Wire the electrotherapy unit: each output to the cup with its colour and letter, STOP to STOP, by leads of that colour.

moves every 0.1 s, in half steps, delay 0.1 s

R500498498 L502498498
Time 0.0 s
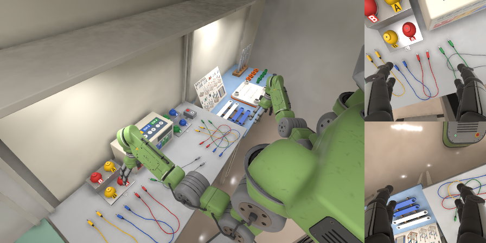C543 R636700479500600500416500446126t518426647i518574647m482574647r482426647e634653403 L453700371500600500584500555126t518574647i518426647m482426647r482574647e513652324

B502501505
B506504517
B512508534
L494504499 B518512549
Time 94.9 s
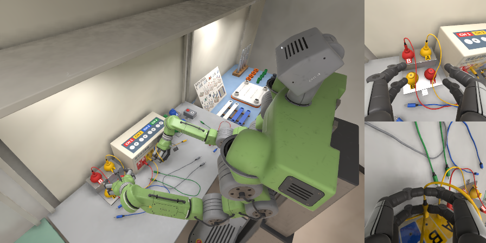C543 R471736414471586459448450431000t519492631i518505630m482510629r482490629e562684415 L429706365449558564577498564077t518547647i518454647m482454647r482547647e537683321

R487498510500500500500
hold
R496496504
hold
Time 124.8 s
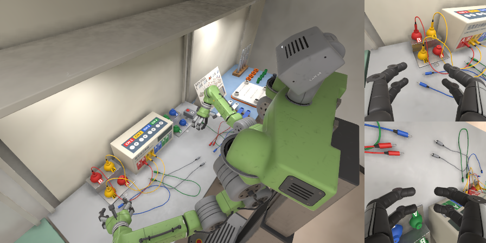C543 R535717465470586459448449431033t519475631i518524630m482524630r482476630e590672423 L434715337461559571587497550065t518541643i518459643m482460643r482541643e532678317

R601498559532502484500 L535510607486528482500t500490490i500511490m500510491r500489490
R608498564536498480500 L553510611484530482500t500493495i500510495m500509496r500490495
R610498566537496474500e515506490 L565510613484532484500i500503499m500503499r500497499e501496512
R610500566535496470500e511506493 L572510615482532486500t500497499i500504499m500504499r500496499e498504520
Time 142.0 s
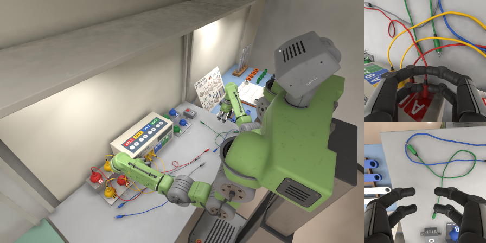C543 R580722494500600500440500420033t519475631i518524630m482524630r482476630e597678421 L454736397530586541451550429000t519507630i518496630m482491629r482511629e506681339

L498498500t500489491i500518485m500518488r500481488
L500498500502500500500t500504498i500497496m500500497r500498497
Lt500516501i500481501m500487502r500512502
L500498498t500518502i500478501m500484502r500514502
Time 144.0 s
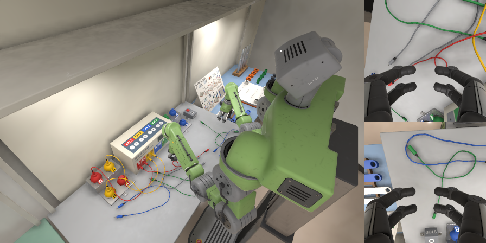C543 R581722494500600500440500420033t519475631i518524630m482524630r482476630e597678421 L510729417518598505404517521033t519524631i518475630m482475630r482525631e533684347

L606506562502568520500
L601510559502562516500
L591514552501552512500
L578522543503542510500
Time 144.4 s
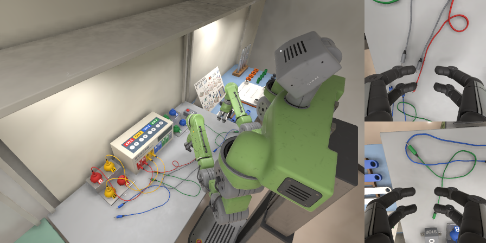C543 R581722494500600500440500420033t519475631i518524630m482524630r482476630e597678421 L532731430506600499423505564033t519524631i518475630m482475630r482525631e540684357

L564530535503532508500
L539532520502518504500
L515528506
L504520500502500500500
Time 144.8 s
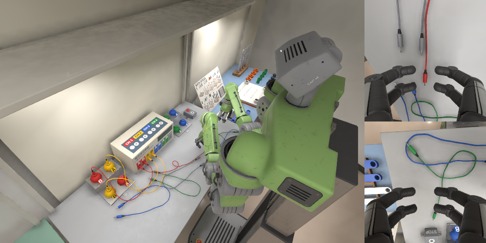C543 R581722494500600500440500420033t519475631i518524630m482524630r482476630e597678421 L543737437500600499438501578033t519524631i518475630m482475630r482525631e544686361

L500512498
L500506498500500500500
hold
hold
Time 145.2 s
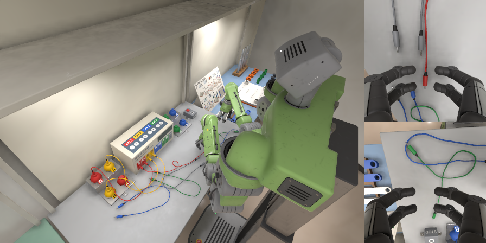C543 R581722494500600500440500420033t519475631i518524630m482524630r482476630e597678421 L543740437500600499438501578033t519524631i518475630m482475630r482525631e544687361

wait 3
L500498496
hold
hold
L500498498
hold
L500502498t500498500i500503500m500503500r500497500
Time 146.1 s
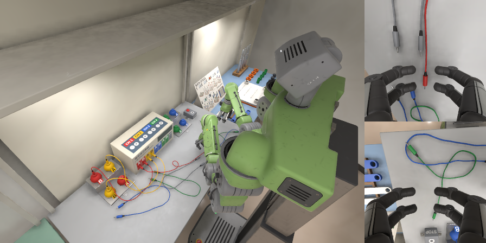C543 R581722494500600500440500420033t519475631i518524630m482524630r482476630e597678421 L543740437500600499438501578033t519524631i518475630m482475630r482525631e544687361

L502520500502502500500t500496500i500505500m500505500r500495500
L502538500r500495500
L502540500t500497500i500505500m500505500r500495500
L502530498t500497500i500505500m500505500r500495500
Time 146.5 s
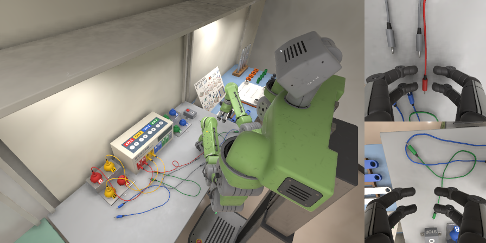C543 R581722494500600500440500420033t519475631i518524630m482524630r482476630e597678421 L543745437500600500438500579025t519521631i518479630m482480630r482520631e544688361

L500514498i500505500m500505500r500495500
L502506496t500498500i500505500m500505500r500495500
Lt500497500i500504500m500505500r500495500
Li500504501m500504501r500496501
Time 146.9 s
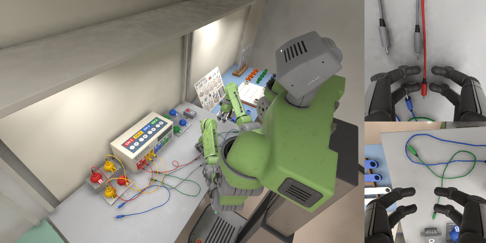C543 R581722494500600500440500420033t519475631i518524630m482524630r482476630e597678421 L543748438500600500439500579017t519518630i518485630m482485630r482515630e544689361

Lt500497501i500504501m500504501r500496501
Lt500496501i500504501m500499501r500500501
Lt500496500i500504500r500501500
Lt500496500i500505500
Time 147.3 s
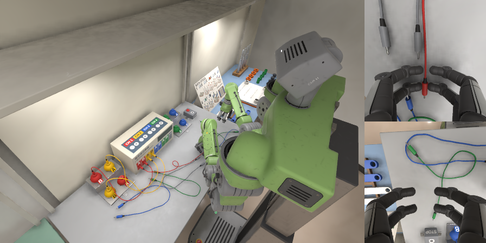C543 R581722494500600500440500420033t519475631i518524630m482524630r482476630e597678421 L543748438500600501439500579008t519514630i518489630m482487631r482512631e544689360

Lt500496500
Lt500496501i500504501
Li500504501
Lt500497501i500504501
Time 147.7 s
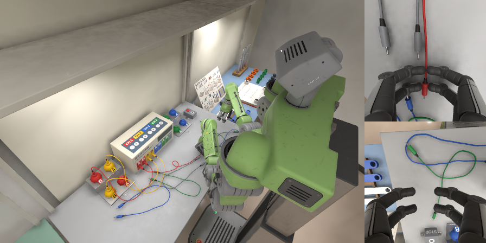C543 R581722494500600500440500420033t519475631i518524630m482524630r482476630e597678421 L543748438500600500439500579000t519509630i518493630m482487630r482513630e544689360

Lt500496500i500505500
Li500505500
L500508496500502500500t500496497i500507496m500507497r500493497
Lt500489492i500518487m500519489r500482489
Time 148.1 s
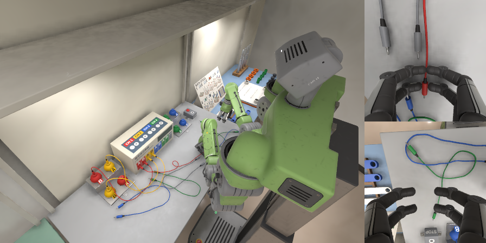C543 R581722494500600500440500420033t519475631i518524630m482524630r482476630e597678421 L543747438500600500439500579000t519508631i518494631m482486631r482513630e544689361

L499502494t500482485i500527476m500527479r500473480
L499482494500498498500t500480485i500529475m500528478r500473479
L495460493502494498500
L486446484503480492500m500526480
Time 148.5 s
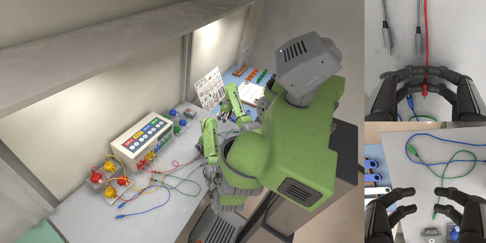C543 R581722494500600500440500420033t519475631i518524630m482524630r482476630e597678421 L543744437501600501438500578000t519508630i518494630m482490629r482510628e544688360

L476444469504468485500t500481484i500529475
L465456460506462483500
L459470456506458481500m500527480
L454480451506452479500
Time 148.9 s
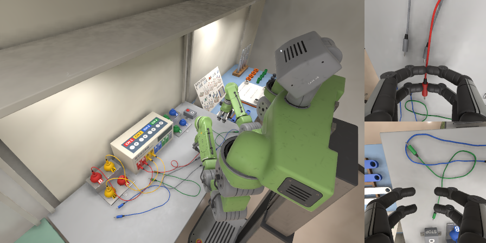C543 R581722494500600500440500420033t519475631i518524630m482524630r482476630e597678421 L537735431510599506422504562000t519508630i518495630m482490629r482510628e541688354

L450486447505444477500
L445490442507434473500
L445494440507428471500
L447496442508426469500
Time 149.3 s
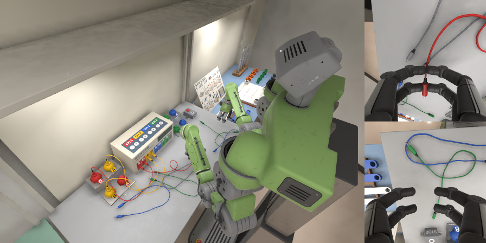C543 R581722494500600500440499420033t519475631i518524630m482524630r482476630e597678421 L525732419524595521404521516000t519508630i518495630m482490629r482510628e538689336

L447494446508426469500
L448494450510426469500
L450494453512426468500
L449494458514426468500
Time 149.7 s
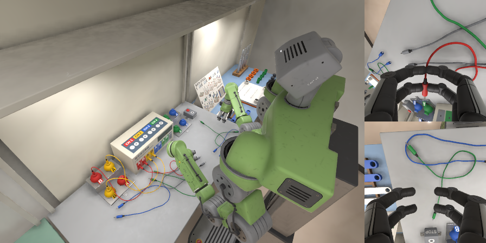C543 R581722494500600500440500420033t519475631i518524630m482524630r482476630e597678421 L514730409528585544417545467000t519508630i518495630m482490629r482510628e543690322

L440492465514428468500
L421492479516430468500
L403492493518430468500
L383492499518434468500
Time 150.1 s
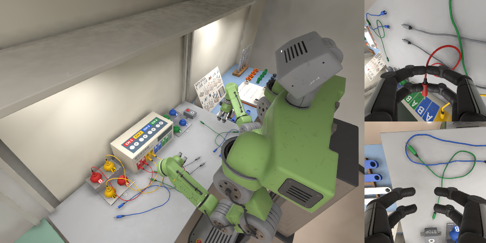C543 R581722494500600500440500420033t519475631i518524630m482524630r482476630e597678421 L500729404520574564452564441000t519508630i518495630m482490629r482510628e548691318

L375492496520436467500
L383490481522436467500
L395488464524434467500
L411486448528432467500
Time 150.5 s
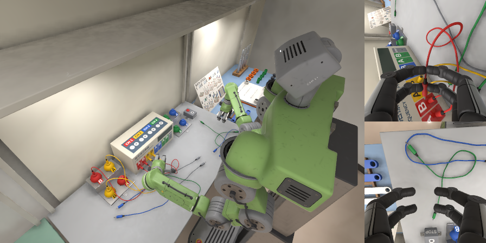C543 R580722494500600500440500420033t519475631i518524630m482524630r482476630e597678421 L471726401499557582507582443000t519508630i518495630m482490629r482510628e543692321

L424488436532432464500
L430486434536436464500
L430486432538438463500
L425486430542440463500
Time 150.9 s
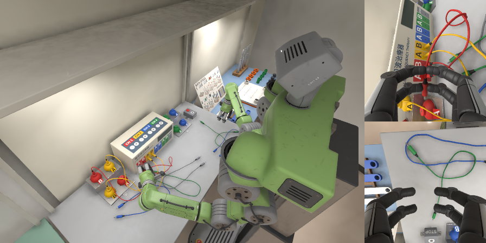C543 R581722494500600500440500420033t519475631i518524630m482524630r482476630e597678421 L454722387471539587550584479000t519508630i518495630m482490629r482510628e548693320

L426486432546442462500
L426480436550448464500
L432476448554454462500
L443470478558464459500
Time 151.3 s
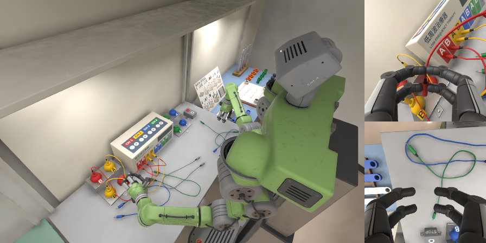C543 R581722494500600500440500420033t519475631i518524630m482524630r482476630e597678421 L439718375449522583569567525000t519508630i518495630m482490629r482510628e548694321

L455464511562474459500
L457464543559484457500
L455474560555490455500
L456504555542494463500
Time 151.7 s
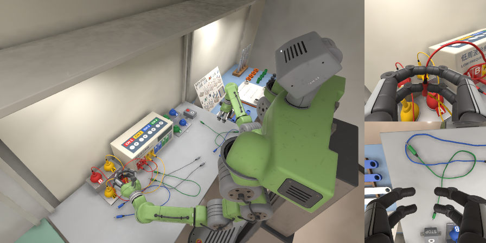C543 R581722494500600500440500420033t519475631i518524630m482524630r482476630e597678421 L428711379439505579578523559000t519508630i518495630m482490629r482510628e543694321

L464532540529498472500
L482538522515500486500
L497532508
L502522500500500500500
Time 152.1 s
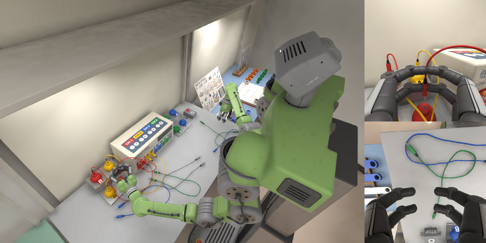C543 R580722494500600500440500420033t519475631i518524630m482524630r482476630e597678421 L421718386438500578578499562000t519508630i518495630m482490629r482510628e533696323

L502512498
hold
hold
hold
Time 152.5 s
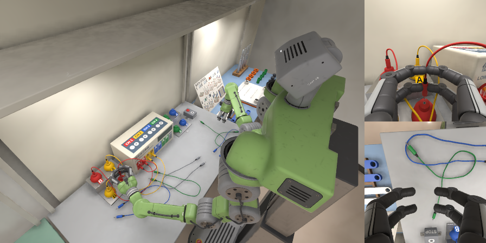C543 R581722494500600500440500420033t519475631i518524630m482524630r482476630e597678421 L421720386438500578578499562000t519508630i518495630m482490629r482510628e533696323

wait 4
L502500500
hold
L502498500
L502498500
hold
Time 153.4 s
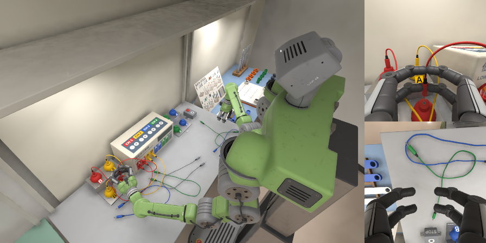C543 R581722494500600500440500420033t519475631i518524630m482524630r482476630e597678421 L422720386438501578578499562000t519508630i518495630m482490629r482510628e533696323

hold
L502500498
L500510498
L500520498500498502500
L500522498
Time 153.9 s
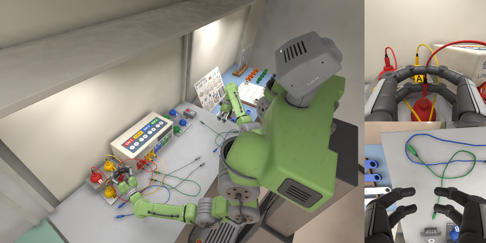C543 R581722494500600500440500420033t519475631i518524630m482524630r482476630e597678421 L421721386438500578578499562000t519508630i518495630m482490629r482510628e533697323

L502520498
L502526498
L502534498
L502536500
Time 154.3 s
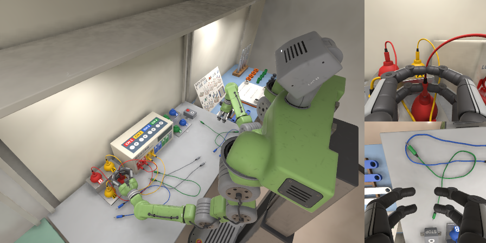C543 R581722494500600500440500420033t519475631i518524630m482524630r482476630e597678421 L421725386437499578578500563000t519508630i518495630m482490628r482511628e531698323

L504538500m500526480
L502532498
hold
hold
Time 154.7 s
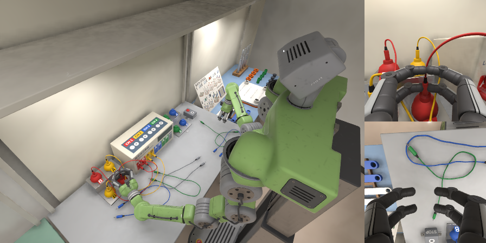C543 R582722493499600500440499420033t519475631i518524630m482524630r482476630e597678421 L421726386437499578578500563000t519508630i518495630m482490628r482511628e530698324

hold
L502514500
L502498500
L502496500
hold
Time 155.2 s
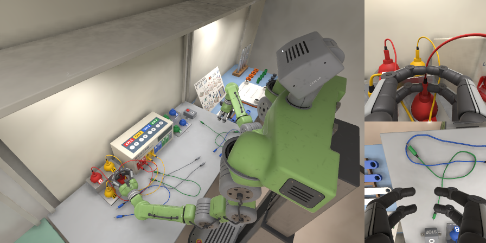C543 R581722494500600500440500420033t519475631i518524630m482524630r482476630e597678421 L421726386437501578578500563000t519508630i518495630m482490628r482511628e531698323

L502496498
hold
Lt499481486i500528477m500526481r500474481
L502500500t499490497i500518491m500517494r500483494
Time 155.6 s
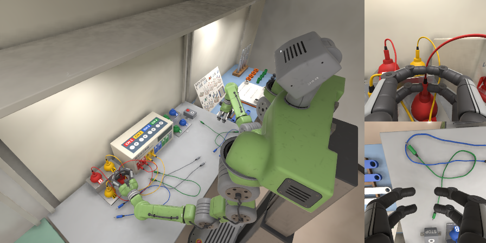C543 R581722494500600500440500420033t519475631i518524630m482524630r482476630e597678421 L421726386437500578578499563000t519508630i518495630m482490629r482510628e531698323

L502502500t499515513i500488512m500490513r500509513
Lt500533515i500463515m500467517r500533517
Lt500540513i500457513m500463515r500536515
L498500502t500528505i500462506m500468507r500531507
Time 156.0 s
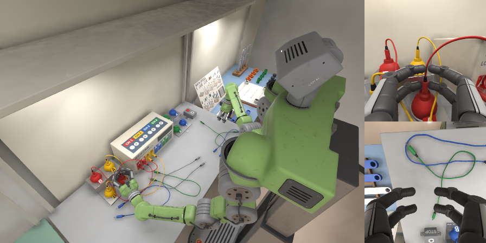C543 R581722493500600500440500420033t519475631i518524630m482524630r482476630e597678421 L422726386437500578578500563033t518528644i518478643m482474643r482526643e531698323

L502498498t500511500i500483501m500486501r500513501
L505498491t500501499i500496500m500496500
L511500487
L516504480m500501500
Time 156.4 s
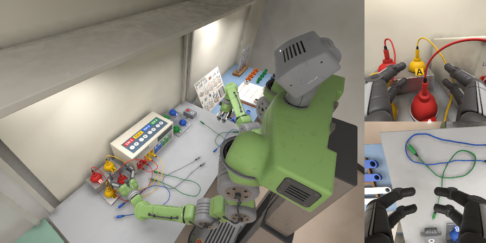C543 R580722494500600500440500420033t519475631i518524630m482524630r482476630e597678421 L422726386437500578578499563078t518546646i518452646m482453647r482547646e532698323

L519504476
L521500473
L523498471500500498500
L525494469498500498500
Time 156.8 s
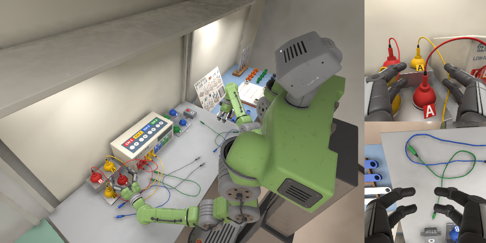C543 R581722494500600500440500420033t519475631i518524630m482524630r482476630e597678421 L425727381437500578578500563076t518546646i518454647m482454647r482547646e536699322

L526488465494500497500
L521482457491500493500
L513478452487500489500
L500476446482500486500
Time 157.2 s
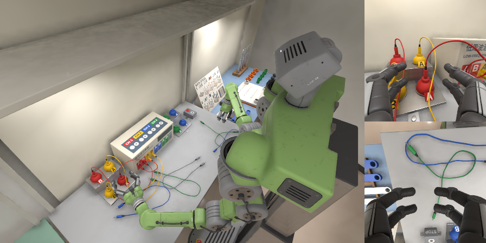C543 R581722494500600500440500420033t519475631i518524630m482524630r482476630e597678421 L430725374437506578578500563076t518546646i518454647m482454647r482547646e543697321

L491474439480500482500
L486472433478500480500
L484472431473500479500
L486474433473500479500
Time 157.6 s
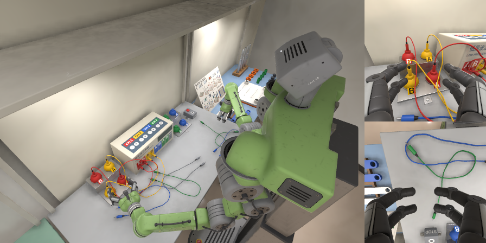C543 R581722494500600500440500420033t519475631i518524630m482524630r482476630e597678421 L429720361439525576578499563076t518546646i518454647m482454647r482547646e543692321

L489476439475500479500
Re500502500 L494480448478500482500e473470493
L499482458480500484500
L503488471482500488500
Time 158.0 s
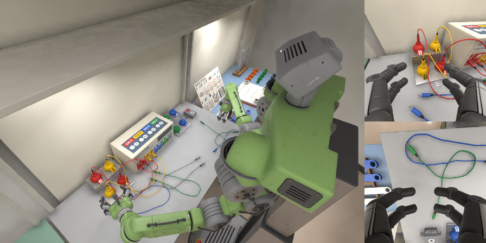C543 R581722493500600500440500420033t519475631i518524630m482524630r482476630e597678421 L427715347445548568578499563076t518546646i518454647m482454647r482547646e536685319

L504492481487500491500
L505494489493500495500
hold
hold
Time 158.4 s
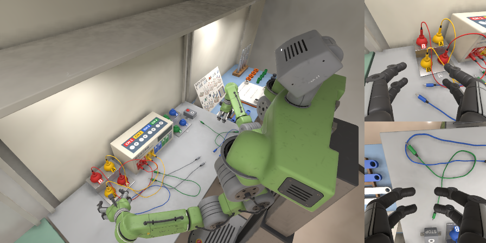C543 R581722494500600500440500420033t519475631i518524630m482524630r482476630e597678421 L427715343448557564578500563076t518546646i518454647m482454647r482547646e535684319

L500498500
hold
hold
L490512497t500494495i500506496m500506495r500494496
L477526495496504502500t500490490i500511488m500511488r500488488
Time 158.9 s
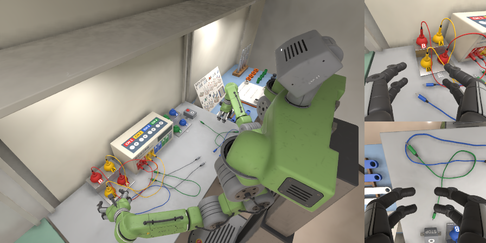C543 R581722494500600500440500420033t519475631i518524630m482524630r482476630e597678421 L427715343448557564578500563076t518546646i518454647m482454647r482547646e535684319

L477528497481520508500t500487486i500513485m500513485r500486485
L486524500465536514500t500489489i500511488m500511488r500488488
L492524501456550517500t500492494i500510494m500510494r500490494
L496524500450558518500i500503498m500503498r500497498
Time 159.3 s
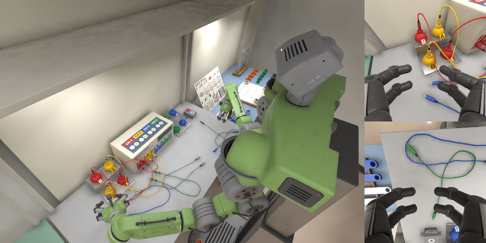C543 R580722494500600500440500420033t519475631i518524630m482524630r482476630e597678421 L423720343454563563585512551048t518532633i518468633m482468633r482532632e528684318

L502522500450562518500t500498499i500504499m500505500r500495500
L508522497451562516500t500496499i500503499m500503500r500497500
L516520496453564515500t500504503i500506498m500505498r500495498
L522518495455566513500t500497500i500502500m500502500r500499500
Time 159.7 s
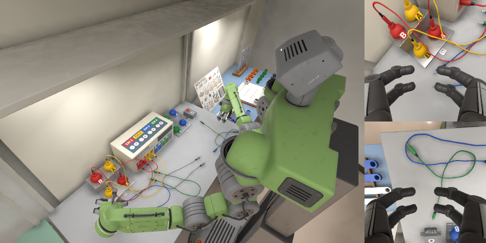C543 R581722493500600500440500420033t519475631i518524630m482524630r482476630e597678421 L424726343471579554594534500038t518527631i518473631m482474631r482526631e518682318

L528514495457568511500
L530508495459570511500
L530508495461572509500
L527510493460570505500
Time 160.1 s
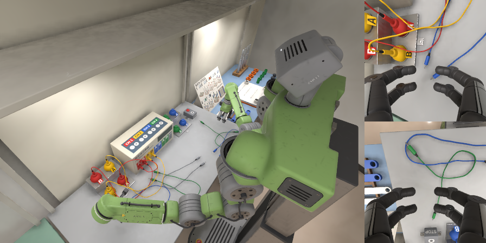C543 R581722493500600500440500420033t519475631i518524630m482524630r482476630e597678421 L430730341488593534571532438033t518525631i518475631m482476631r482525631e514681321

L525512491462570502500
L523516491464570500500
L517520492468562498500
L511520493475548497500
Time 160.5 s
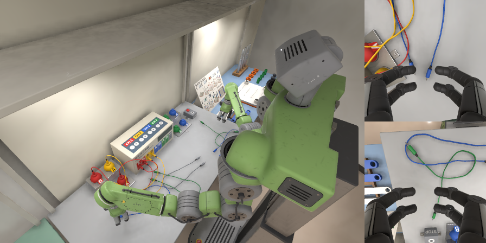C543 R581722494500600500440500420033t519475631i518524630m482524630r482476630e597678421 L435734338498600510528510405033t518525631i518475631m482476631r482525631e512682325

L507522495486528498500
L504522496494512501500
L504518498
L504512500500500500500
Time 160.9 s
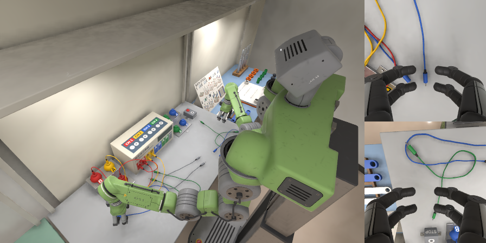C543 R581722494500600500440500420033t519475631i518524630m482524630r482476630e597678421 L436739337500600500510500401033t518525631i518475631m482476631r482525631e512684326

L502506500
hold
hold
hold
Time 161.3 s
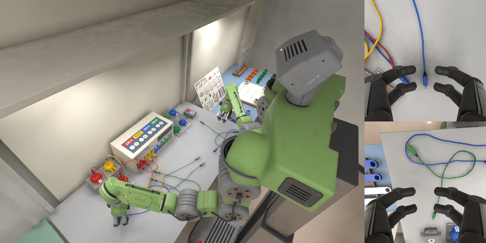C543 R581722494500600500440500420033t519475631i518524630m482524630r482476630e597678421 L437740337500600500510500401033t518525631i518475631m482476631r482525631e512684326

L500518500506492501500t500496500i500505500m500505500r500495500
L500538500510486503500
L502540500508488501500i500505500m500505500r500495500
L502530500t500497500i500505500m500505500r500495500e502516498
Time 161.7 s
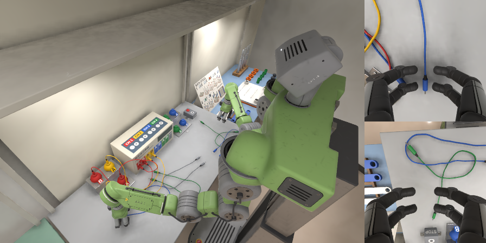C543 R581722493500600500440500420033t519475631i518524630m482524630r482476630e597678421 L436746338500600505517505402025t518521631i518480631m482480631r482520631e513686325

L500514500t500497500i500505500m500505500r500495500
L502506500i500505500m500505500r500496501
Lt500498501i500505500m500505500r500496501
Lt500497501i500505500m500505500r500496501
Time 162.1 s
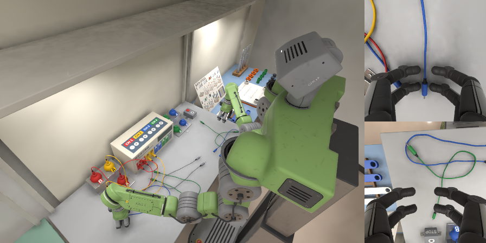C543 R581722493500600500440500420033t519475631i518524630m482524630r482476630e597679421 L436747338499600505518505402017t518518630i518484631m482485631r482516630e513687325

Lt500497501i500505500m500505500r500496501
Lt500497501i500505500m500505500r500496501
Lt500496501i500505500m500500499r500501501
Lt500496500i500505500m500500499r500501500
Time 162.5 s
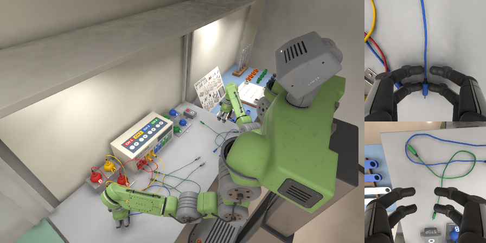C543 R581722494500600500440500420033t519475631i518524630m482524630r482476630e597679421 L436747338499600505518505402007t518514630i518491631m482488631r482513630e513687325

Lt500496500i500505500
Lt500496501i500505500
Li500505500
Lt500496501i500505500r500501501
